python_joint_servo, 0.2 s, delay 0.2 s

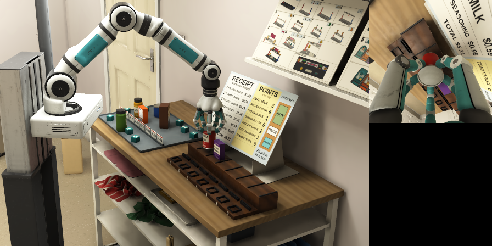R joints -14 38 91 0 52 65, 631 147 166, -1 0 -100, 63 -77 -1, 47, tips 0 -31 146, 30 -10 146, 19 26 146, -19 26 146, -30 -10 146. Torso joints 779. Base. Camera 746 -1948 1003, -10 93 -36, 99 10 0
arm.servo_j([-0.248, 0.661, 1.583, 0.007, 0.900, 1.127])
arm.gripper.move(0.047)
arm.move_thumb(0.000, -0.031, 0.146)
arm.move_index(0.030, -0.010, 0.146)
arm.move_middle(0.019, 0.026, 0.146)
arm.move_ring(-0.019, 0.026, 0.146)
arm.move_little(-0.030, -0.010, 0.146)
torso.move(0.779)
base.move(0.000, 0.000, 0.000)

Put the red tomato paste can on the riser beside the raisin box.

arm.servo_j([-0.244, 0.669, 1.584, -0.006, 0.885, 1.141])
arm.gripper.move(0.033)
arm.move_thumb(0.000, -0.012, 0.138)
arm.move_index(0.005, -0.002, 0.133)
arm.move_middle(0.003, 0.005, 0.133)
arm.move_ring(-0.004, 0.005, 0.133)
arm.move_little(-0.004, -0.001, 0.133)
